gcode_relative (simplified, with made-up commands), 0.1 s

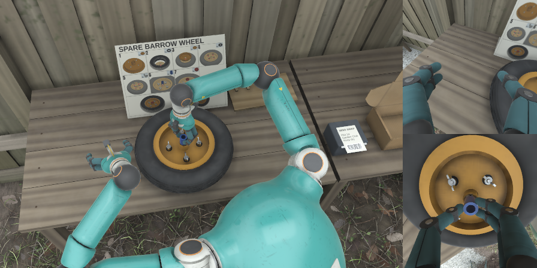R 473 -21 124, 0 2 -100, -96 -28 0, 18, tips 0 -18 145, 12 17 147, -12 17 147. L 543 229 199, 81 -11 -58, -14 -99 -1, 105, tips 0 62 145, 12 -60 147, -12 -60 147. Base. Camera -115 395 1246, 42 -36 -84, -64 -77 1

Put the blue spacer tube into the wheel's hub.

T1 G91 G1 X-0.1 Y-0.1 Z-7.3 A0.0 B0.0 C0.0 S3.3
